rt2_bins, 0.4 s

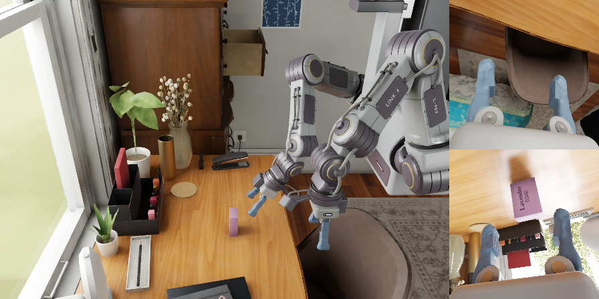R 400 -14 109, 58 -1 -81, 2 100 0, 72. L 280 275 258, 0 0 -100, 0 -100 0, 72. Base. Camera 500 926 851, -2 -86 -51, -100 2 0

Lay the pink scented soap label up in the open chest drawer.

0 129 130 122 127 122 129 0 128 128 128 128 128 128 0 128 128 128
